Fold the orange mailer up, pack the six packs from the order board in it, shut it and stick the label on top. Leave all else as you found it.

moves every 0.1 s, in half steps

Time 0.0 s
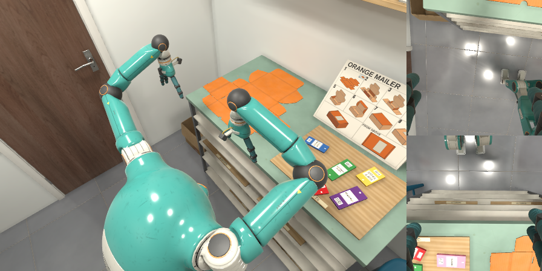C549 R511692396501600500439500579126t500425646i512574647m488574647e556666347 L439689492500600501562500421126t500575645i512426647m488426647e379665461

hold
B500501500
B501503500
B501506499
B502510499
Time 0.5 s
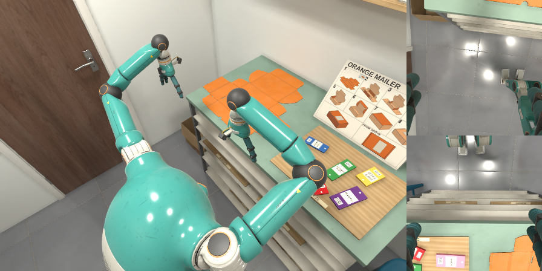C549 R511692397500600500439500579126t500425646i512574647m488574647e556666348 L439689493500600501562500421126t500575645i512426647m488426647e379665462

B502513499
B503516499
B503519498
B504521498
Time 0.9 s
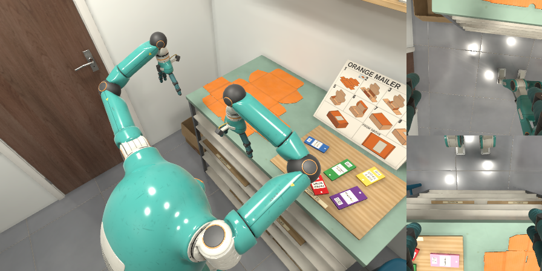C549 R508692403500600500439500580126t500425646i512574647m488574647e552666354 L436689499500600501562500421126t500575645i512426647m488426647e376665468

B505524498
B505527498
B505529497
B506531497
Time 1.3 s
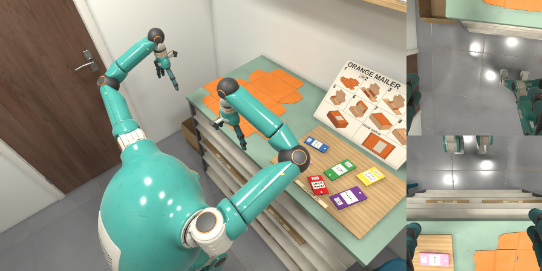C549 R503692413500600500440500580126t500425646i512574647m488574647e547666363 L432689509500600501561500421126t500575645i512426647m488426647e372665479

B506533497
B506534497
B507536497
B507537497
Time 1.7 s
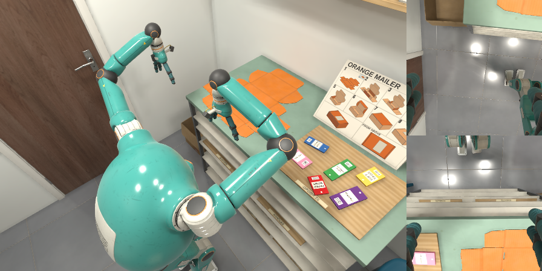C549 R497692425500600500441500580126t500425646i512574647m488574647e541666376 L426689522500600501560500420126t500575645i512426647m488426647e366665493

B507538497
B507539496
B507540496
B507540496
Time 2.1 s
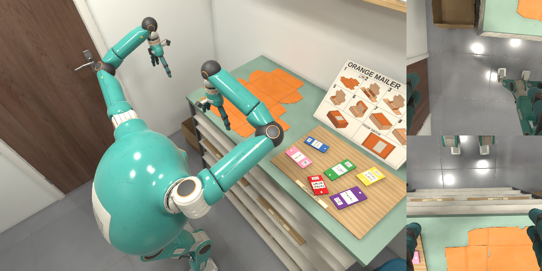C549 R490692440500600500442500581126t500425646i512574647m488574647e533666390 L421689537500600501559500420126t500575645i512426647m488426647e360665509

B508540497
B508539497
B507539497
B507538496
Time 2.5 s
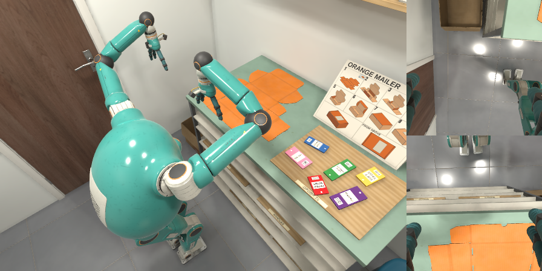C549 R484692453500600500442500582126t500425646i512574647m488574647e526666404 L415689551500600500559500419126t500575645i512426647m488426647e354665525

B507537496
B507536497
B506534497
B506532497
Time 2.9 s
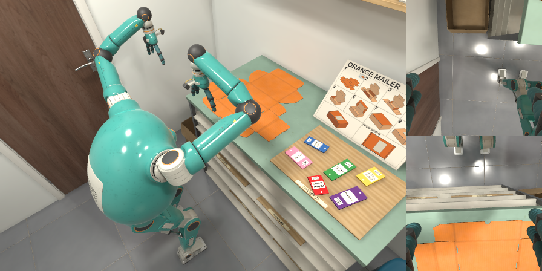C549 R477692467500600500443500582126t500425646i512574647m488574647e519666417 L410689566500600500558500418126t500575645i512426647m488426647e349665540

B505530497
B505529498
B505526498
B505523498
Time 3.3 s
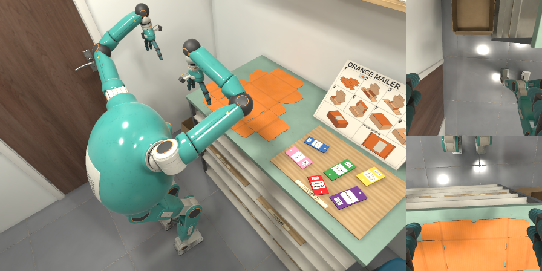C549 R472692479501600500444500583126t500425646i512574647m488574647e514666428 L405689579500600500557500418126t500575645i512426647m488426647e344665552

B504520498
B503518498
B502515498
B502512499
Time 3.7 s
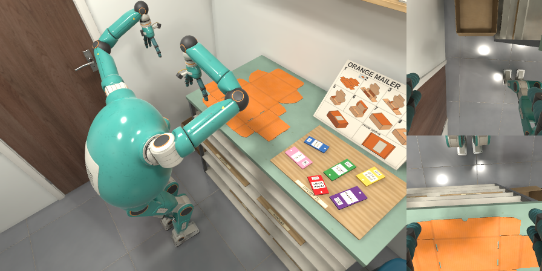C549 R469692486501600500444500583126t500425646i512574647m488574647e511666435 L403689586500600500557500418126t500575645i512426647m488426647e342665559

B502509500
B501506500
hold
hold
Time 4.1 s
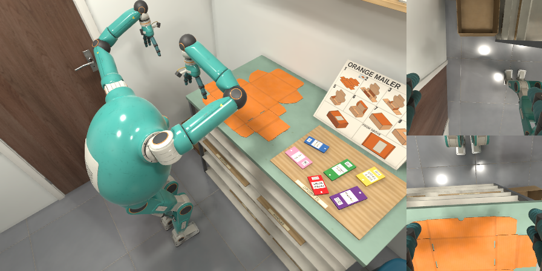C549 R468692489500600500444500583126t500425646i512574647m488574647e510666437 L402689589500600500557500418126t500575645i512426647m488426647e341665562

hold
hold
hold
hold
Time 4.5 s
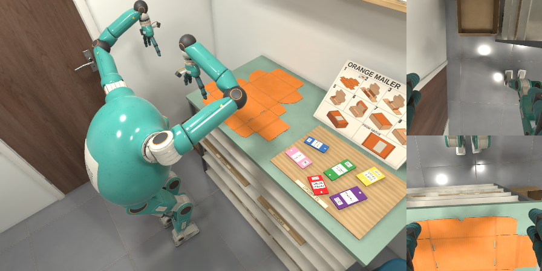C549 R468692488500600500444500583126t500425646i512574647m488574647e510666437 L402689589500600500557500418126t500575645i512426647m488426647e341665562

hold
hold
hold
R501502504502502500500
R504504512504502501500
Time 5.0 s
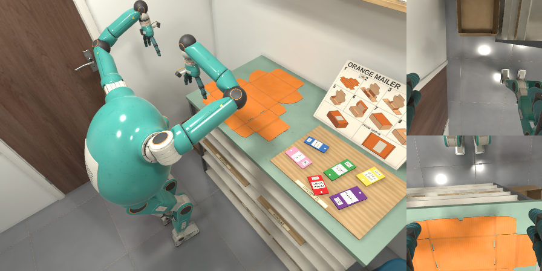C549 R468692489500600501445499583126t500425646i512574647m488574647e510666437 L402689589500600500557500418126t500575645i512426647m488426647e341665562

R507506521508504501500
R510508531512508502500
R513510539515510504500
R521512548518510502500
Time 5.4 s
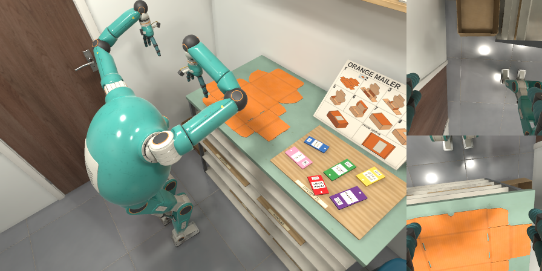C549 R471694497499599510450491586126t500425646i512574647m488574647e510668437 L402689589500600500557500418126t500575645i512426647m488426647e341665562

R528512557522512501500
R533512564526514501500e509512489
R542512569530514500500
R552512574534514497500
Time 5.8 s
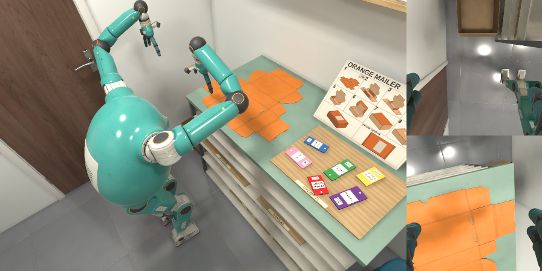C549 R479696511501596529458473587126t500425646i512574647m488574647e511671436 L402689589500600500557500418126t500575645i512426647m488426647e341665562

R563512578538516495500
R573506581539516491500
R586504581541516487500
R595500578542514482500
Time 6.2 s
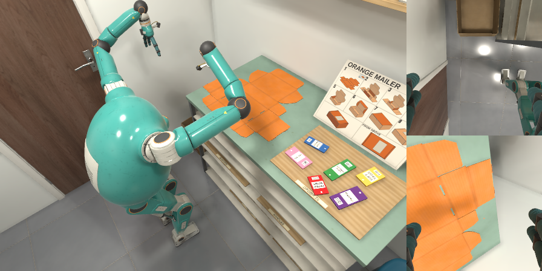C549 R495697529512583554465452581126t500425646i512574647m488574647e513677434 L402689589500600500557500418126t500575645i512426647m488426647e341665562

R605498573543512476500
R609496564543512472500
R614492555542510466500
R615488547539506460500
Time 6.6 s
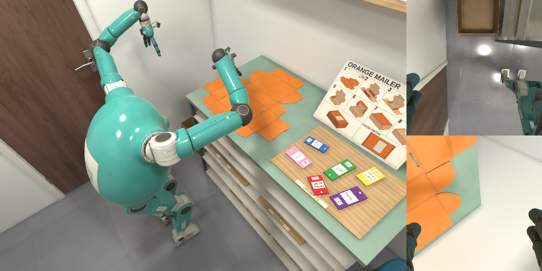C549 R519695543532559574458439567126t500425646i512574647m488574647e515684431 L402689589500600500557500418126t500575645i512426647m488426647e341665562

R614488537536504455500
R606490526532500449500
R595492516527496444500
R580496509522492441500
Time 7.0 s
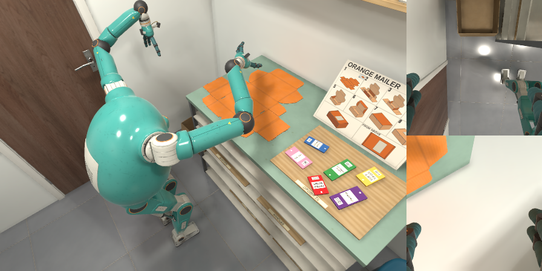C549 R539693548546531583438444555126t500425646i512574647m488574647e516692427 L402689589500600500557500418126t500575645i512426647m488426647e341665562

R560492508518486435500
R532474512513480430500
R500458516510472424500
R472454518506466421500e501506494
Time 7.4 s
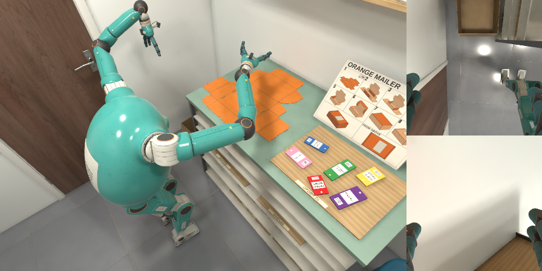C549 R546687551540499592410479539126t500425646i512574647m488574647e517697424 L402689589500600500557500418126t500575645i512426647m488426647e341665562

R454470516501464417500e501502496
R444492516493462416500
R437516512485462417500
R431524513481462416500
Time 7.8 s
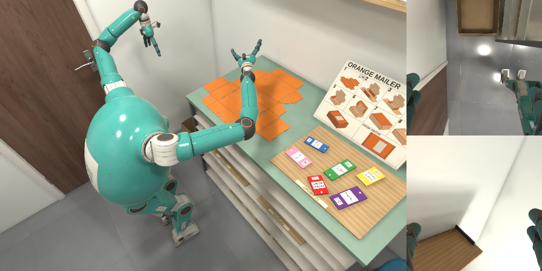C549 R532686555504491600411545507126t500425646i512574647m488574647e517697423 L402689589500600500557500418126t500575645i512426647m488426647e341665562

R429536514478462414500e496488515
R433546511474462415500e494484519
R446560505469466415500e495478521
R467566496467468418500e494472519
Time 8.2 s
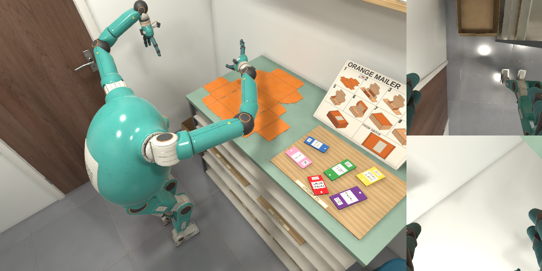C549 R519697556479518596457587474126t500425646i512574647m488574647e516693427 L402689589500600500557500418126t500575645i512426647m488426647e341665562

R486572488463472422500e494474519
R503574479462474426500e494474519
R521570473460478431500e494474517
R536564467459482435500e494476517
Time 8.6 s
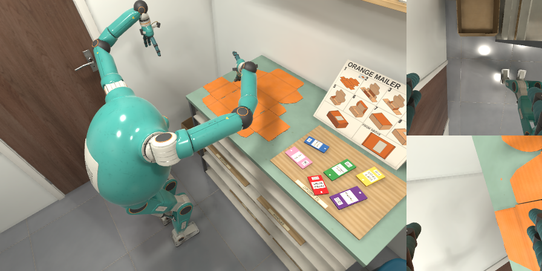C549 R521714551482555582512584446126t500425646i512574647m488574647e515688430 L402689589500600500557500418126t500575645i512426647m488426647e341665562

R547556461458484439500e492476517
R555546456458488445500e492478515
R558534454461492449500e494478513
R560524454462494455500e492482513
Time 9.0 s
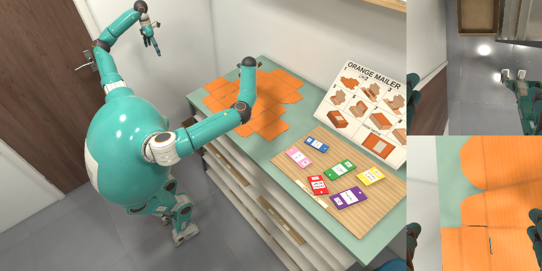C549 R534723541504580560546552428126t500425646i512574647m488574647e514684433 L402689589500600500557500418126t500575645i512426647m488426647e341665562

R561514456464496458500e492482513
R557506456467498464500e493484511
R551500459469500468500e493486509
R547496461474502471500e495488509
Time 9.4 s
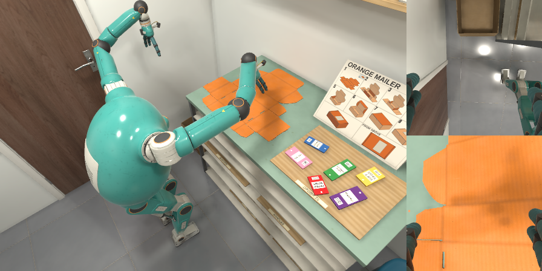C549 R546724531525588540556521420126t500425646i512574647m488574647e512680435 L402689589500600500557500418126t500575645i512426647m488426647e341665562

R540492466479502477500e497488506
R533492471481502482500e497492506
R525492476484502486500e497494506
R518494483488502489500
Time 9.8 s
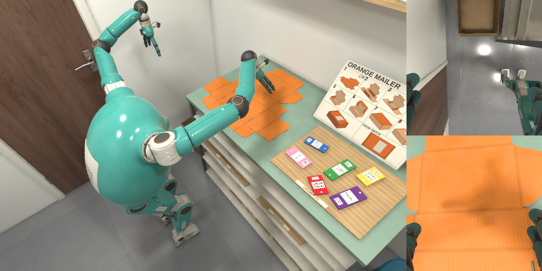C549 R553722525536589529557503418126t500425646i512574647m488574647e512679436 L402689589500600500557500418126t500575645i512426647m488426647e341665562

R511496490493502493500
R503498496497500496500
hold
hold
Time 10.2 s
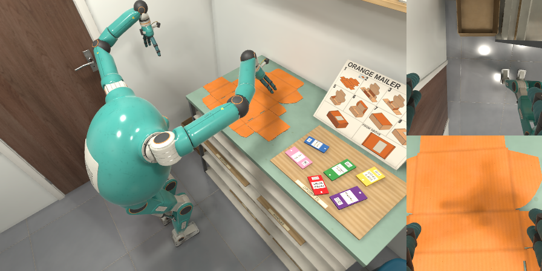C549 R554722524539588527557500418126t500425646i512574647m488574647e512678436 L402689589500600500557500418126t500575645i512426647m488426647e341665562

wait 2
L500504500500498500500
L502508500500494500500
L502514500500488500500
L504518499500484498500
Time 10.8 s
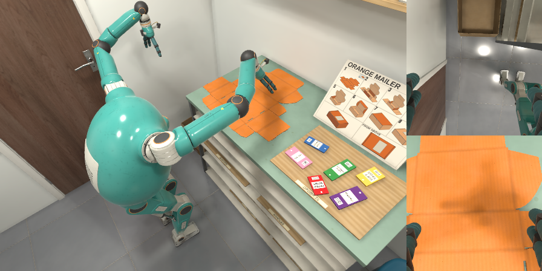C549 R554722524539588527557500418126t500425646i512574647m488574647e512678436 L402690589500600501560500420126t500575645i512426647m488426647e341666562

L506524499500480498500e499522506
L510528499498476498500e503528510
L516532496498472498500e505528509
L519538493498470498500e505532509
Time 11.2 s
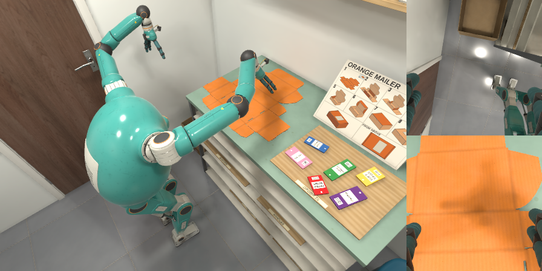C549 R554722524539588527557500418126t500425646i512574647m488574647e512678437 L404696588502600500573499432126t500575645i512426647m488426647e341671563

L525540489498468498500e510534511
L530544486500466498500e514536512
L538546481500464498500e518542514
L547546476498464498500e526540517
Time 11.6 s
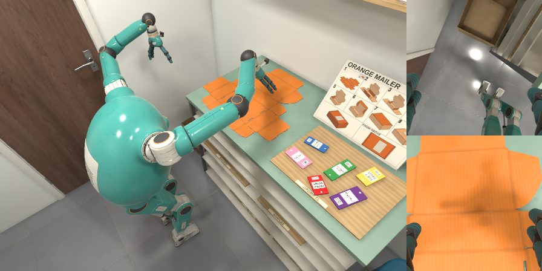C549 R554722524539588527557500418126t500425646i512574647m488574647e512677436 L410705586503600499586497450126t500575645i512426647m488426647e344679566

L554548469497464496500e534542516
L560544464497462496500e538542515
L567540455497462496500e549538516
L573536446499464496500
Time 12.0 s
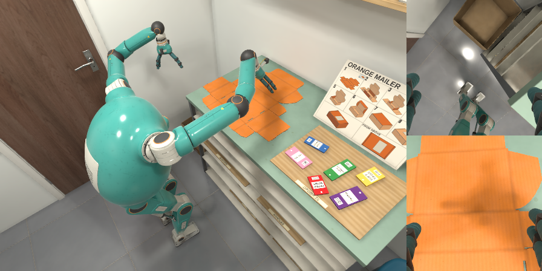C549 R554721524539588527557501418126t500425646i512574647m488574647e512677436 L424715577505600499598494479126t500575645i512426647m488426647e353687569

L578540435499466496500
L580528431501468494500e568524511
L578522423503468492500e570516507
L575516415503468490500e573510504
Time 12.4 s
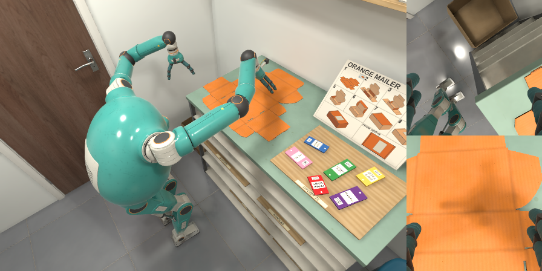C549 R554722524539588527557500417126t500425646i512574647m488574647e512678437 L441722563509600502600491503126t500575645i512426647m488426647e367693572

L575512409503470490500e579504504
L568510406503474490500e585500499
L560502405505476489500e582490495
L552500404504476487500e580482491
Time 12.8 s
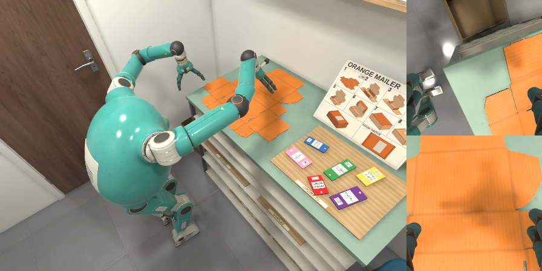C549 R554722524539588527557500418126t500425646i512574647m488574647e512677437 L454724545515599507597484521126t500575645i512426647m488426647e385692572

L542500408504478487500e575478490
L534498411504480485500e573472486
L527498416504482485500e568468483
L518498421504484487500e566466479
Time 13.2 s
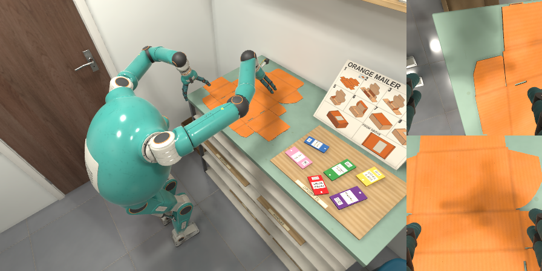C549 R554722524539588527557500418126t500425646i512574647m488574647e512678437 L464724524524596514589473536126t500575645i512426647m488426647e402687569

L513498428504484487500e562462478
L508500436504486485500e553462477
L503502445504488487500e547466478
L498502452502488488500e541464476
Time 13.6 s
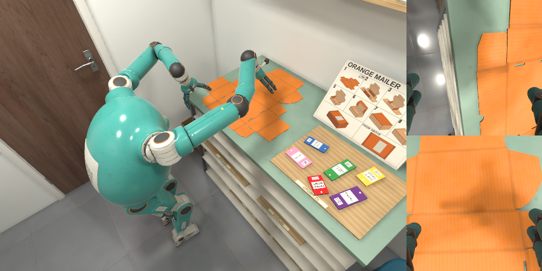C549 R554722524539588527557500418126t500425646i512574647m488574647e512678437 L466724510531593521582462544126t500575645i512426647m488426647e414679563

L497502460503490490500e535466477
L495500466503492490500e530468480
L495502474501494492500e523472479
L495504480501494494500e518478485
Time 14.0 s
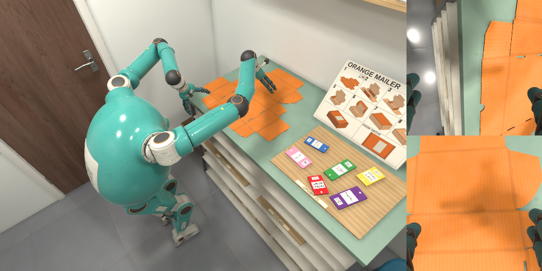C549 R554722524539588527557500418126t500425646i512574647m488574647e512678437 L465724503537590525576456548126t500575645i512426647m488426647e421672559

L496502486501496496500e515484488
L497502490499496496500e509488491
L497500494500498498500
hold
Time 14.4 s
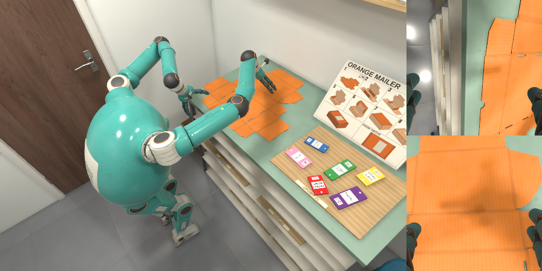C549 R554722524539588527557500418126t500425646i512574647m488574647e512678436 L465724500539588526573453550126t500575645i512426647m488426647e423669556

hold
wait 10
Rt500499499i500502499m500502499
Rt500492496i500508496m500508496
Rt500482489i500518490m500518490
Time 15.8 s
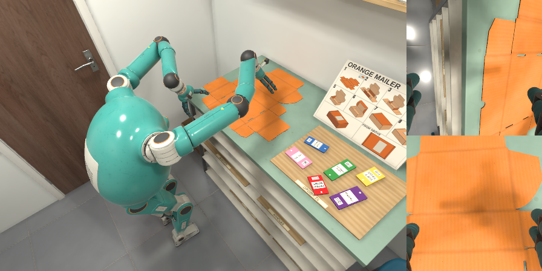C549 R554722524539588527557500418126t500421643i512578645m488578645e512678436 L465724500539588526573453550126t500575645i512426647m488426647e423669556

Rt500477483i500524485m500524485
Rt500480484i500521486m500521486
Ri500513490m500513490
Rt500495495
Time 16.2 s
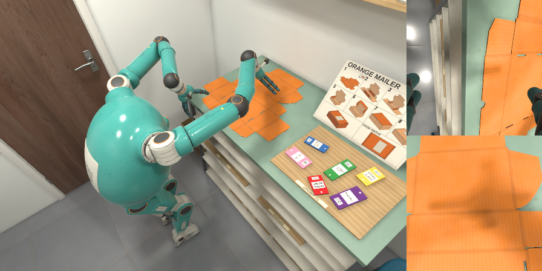C549 R554722524539588527557500418126t500399627i512600631m488600631e512678436 L465724500539588526573453550126t500575645i512426647m488426647e423669556

hold
hold
R500526500 L500516498t500492500i500508500m500508500
R502550500 L500532498t500488500i500512500m500512500
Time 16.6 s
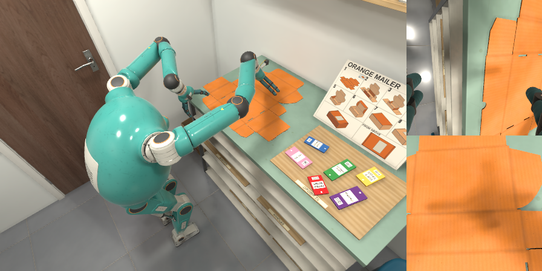C549 R554724524539588527557500418126t500398626i512602629m488602629e512679436 L465725500539588527573453550126t500573646i512428647m488428647e423670556

R502562500 L500538498t500489500i500511500m500511500
R500552502 L500530500t500491500i500511500m500511500
R498532500 L500518500t500493500i500511500m500511500
R500512500 Lt500494500i500511500m500511500
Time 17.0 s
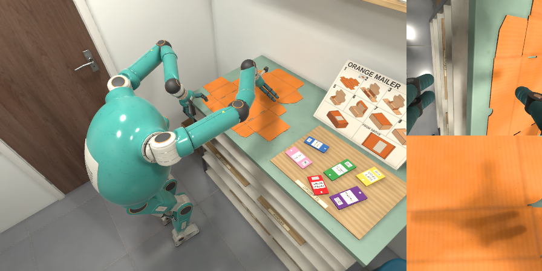C549 R554734524538588527557500418126t500398626i512602629m488602629e512684436 L465732500539588527573453550097t500559646i512445647m488445647e424675556

Lt500494500i500511500m500511500
Lt500494499i500511497m500511497
Lt500493499i500511493m500511493
Lt500492499i500512487m500512487
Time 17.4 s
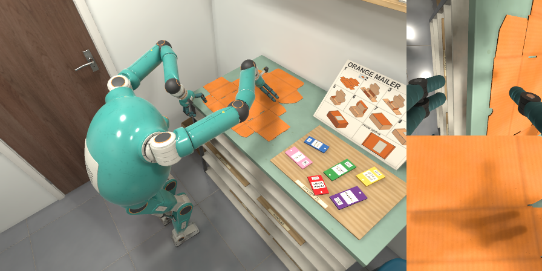C549 R554735524539588527557500418126t500398626i512602629m488602629e512684436 L465732500539588527573453550074t500551645i512460642m488460642e425675556

Lt500491498i500512487m500512487
Lt500491494i500510490m500510490
Lt500491491i500504495m500504495
Lt500489487i500503498m500503498
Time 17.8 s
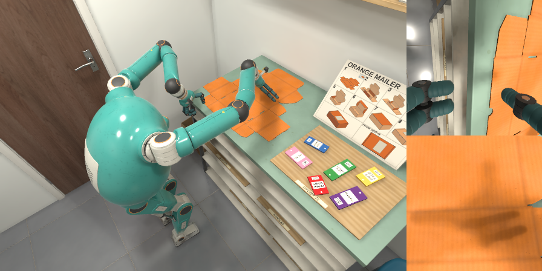C549 R554735524539588527557500418126t500398626i512602629m488602629e512684436 L465732500539588527573453550051t500539638i512471630m488471630e424675556

Lt500489490
Lt500493498i500502500m500502500
Lt500495504i500508498m500508498
Lt500504502i500500501m500500501
